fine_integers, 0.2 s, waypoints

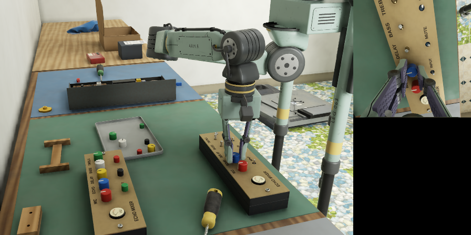R 503 269 73, 0 0 -100, -97 25 0, 19. Base. Camera 855 943 487, -27 -88 -40, -95 30 -1
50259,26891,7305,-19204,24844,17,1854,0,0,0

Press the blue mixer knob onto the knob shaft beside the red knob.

50259,26891,7305,-19204,24844,15,0,7,0,-1
